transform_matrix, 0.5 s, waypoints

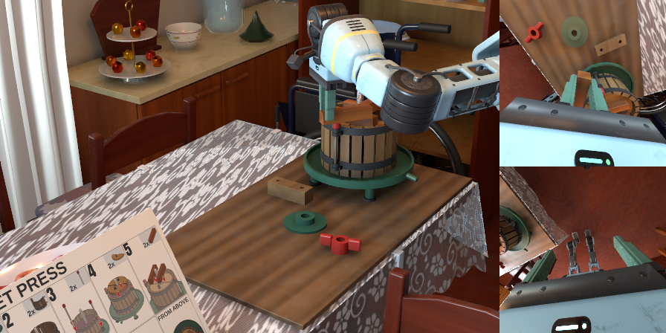R 419 -100 418, 0 0 -100, 0 -100 0, 110. L 377 529 259, 0 0 -100, 93 -36 0, 23. Base. Camera -861 1656 906, 73 -54 -42, -60 -80 -3
right matrix: 1.000 -0.001 -0.001 0.419 -0.001 -1.000 -0.001 -0.100 -0.001 0.001 -1.000 0.418; gripper: 0.110
left matrix: 0.365 0.931 -0.002 0.377 0.931 -0.365 -0.004 0.529 -0.004 0.000 -1.000 0.259; gripper: 0.023
base: 0.000 0.000 0.000

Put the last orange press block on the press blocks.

right matrix: 1.000 -0.001 0.000 0.419 -0.001 -1.000 0.000 -0.100 0.000 0.000 -1.000 0.418
left matrix: -0.102 0.995 0.007 0.449 0.995 0.102 -0.003 0.443 -0.004 0.006 -1.000 0.315; gripper: 0.013
